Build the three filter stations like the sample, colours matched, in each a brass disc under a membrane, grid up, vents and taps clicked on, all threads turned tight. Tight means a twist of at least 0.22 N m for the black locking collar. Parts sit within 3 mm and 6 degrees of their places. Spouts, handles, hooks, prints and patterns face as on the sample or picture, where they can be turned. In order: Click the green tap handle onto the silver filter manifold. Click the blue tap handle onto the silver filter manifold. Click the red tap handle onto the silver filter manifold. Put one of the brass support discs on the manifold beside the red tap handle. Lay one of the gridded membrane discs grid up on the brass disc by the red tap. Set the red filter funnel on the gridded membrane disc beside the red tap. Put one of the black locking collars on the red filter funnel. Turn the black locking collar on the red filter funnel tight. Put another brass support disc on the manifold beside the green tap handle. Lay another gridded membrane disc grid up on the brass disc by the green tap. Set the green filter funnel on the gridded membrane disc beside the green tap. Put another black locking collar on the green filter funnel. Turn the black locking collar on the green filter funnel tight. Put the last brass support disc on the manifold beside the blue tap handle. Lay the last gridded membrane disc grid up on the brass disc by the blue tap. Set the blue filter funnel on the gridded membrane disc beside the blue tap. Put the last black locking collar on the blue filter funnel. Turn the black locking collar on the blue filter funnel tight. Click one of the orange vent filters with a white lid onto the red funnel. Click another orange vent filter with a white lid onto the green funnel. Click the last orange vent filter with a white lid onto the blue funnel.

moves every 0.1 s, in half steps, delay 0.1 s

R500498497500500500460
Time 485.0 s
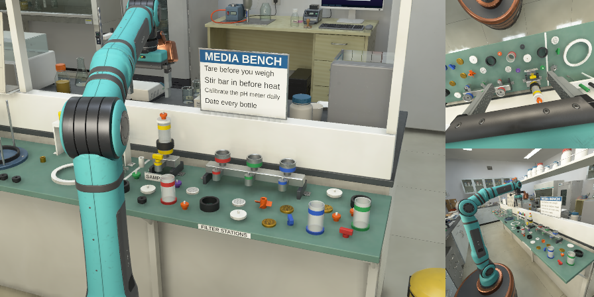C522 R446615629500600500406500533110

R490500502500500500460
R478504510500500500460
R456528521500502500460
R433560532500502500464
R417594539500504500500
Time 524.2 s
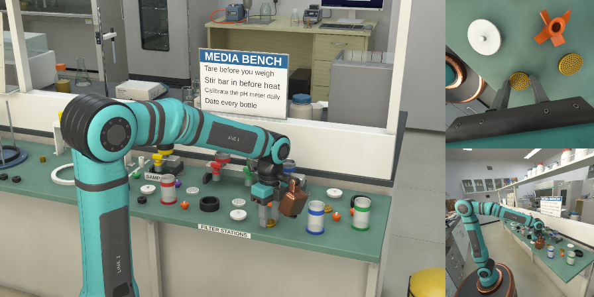C522 R532698586500600500571500571040

R497388500
R494368508501498498500
R483372533500492500500
R470388563500486500500
R454416600500480500500
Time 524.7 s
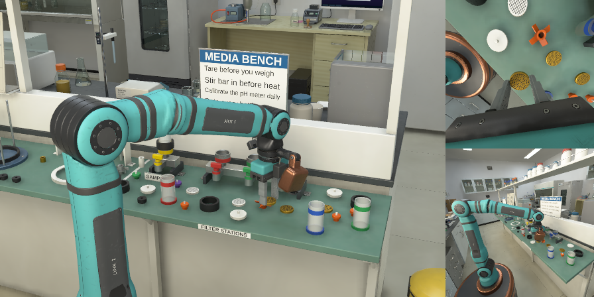C522 R531678588500600500570500572040

R443440625500476500500
R434458639502474501500
R432470644502472501500
R431474646502474501500
R432476647502474501500
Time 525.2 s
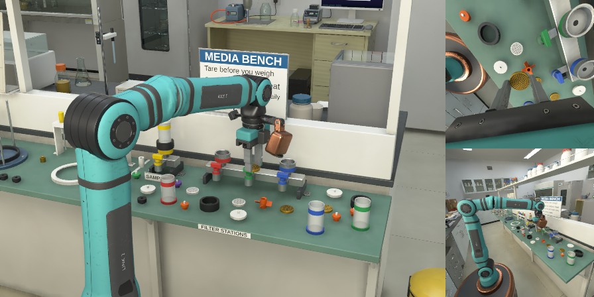C522 R520665612500600499557500582040

R432476647502476501500
R432480647502478501500
R432490644502480501500
R437502636502482501500
R450520605502486501500
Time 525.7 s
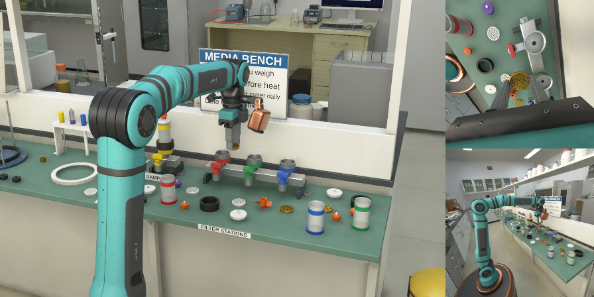C522 R506660643500600499542501591040

R467532566
R484528531502496501500
R492516512
hold
hold
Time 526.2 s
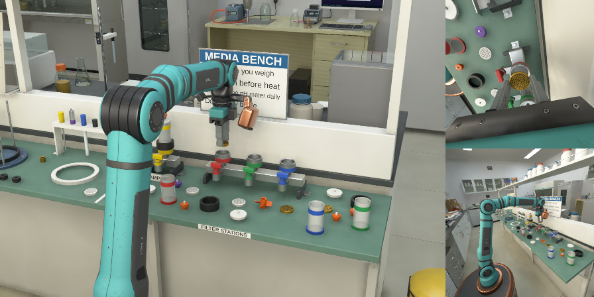C522 R499665658500600500536500593040

hold
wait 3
R503496497
hold
hold
R498498499
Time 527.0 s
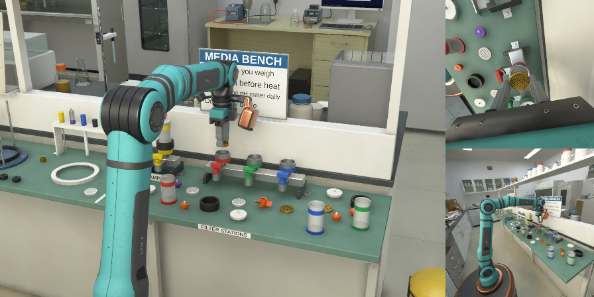C522 R500665658500600500536500593040

hold
hold
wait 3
R500512497
R500526497
R500534497
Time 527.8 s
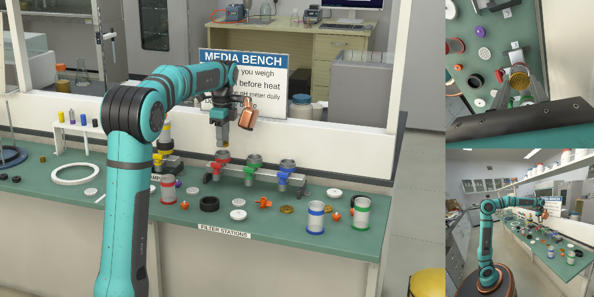C522 R499666658500600500536500593040

R498528499
R498522499
R498518499
hold
hold
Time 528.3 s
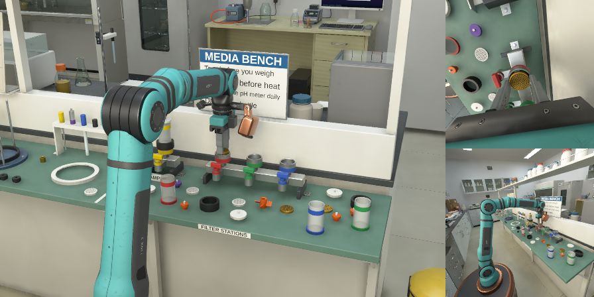C522 R499672658500600500536500593040

hold
R498500499500500500510
hold
hold
hold
